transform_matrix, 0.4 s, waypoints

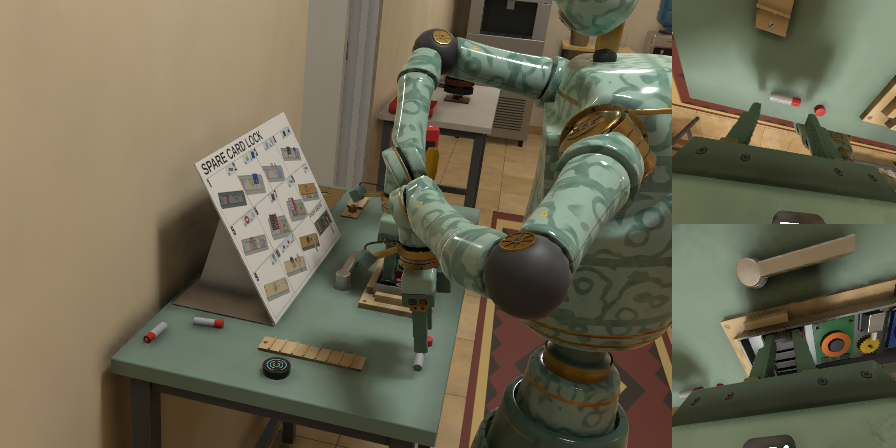R 373 58 45, 2 0 -100, 0 -100 0, 24. L 278 285 56, -15 0 -99, 5 -100 0, 63. Base. Camera 208 1251 613, 21 -90 -37, -96 -26 8
right matrix: 1.000 -0.002 0.020 0.373 -0.002 -1.000 0.001 0.058 0.020 -0.001 -1.000 0.045; gripper: 0.024
left matrix: 0.987 0.047 -0.153 0.278 0.046 -0.999 -0.005 0.285 -0.153 -0.002 -0.988 0.056; gripper: 0.063
base: 0.000 0.000 0.000

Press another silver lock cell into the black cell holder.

right matrix: 1.000 -0.001 0.015 0.385 -0.001 -1.000 0.002 0.036 0.015 -0.002 -1.000 0.065
left matrix: 0.987 0.047 -0.154 0.279 0.046 -0.999 -0.005 0.286 -0.154 -0.002 -0.988 0.056
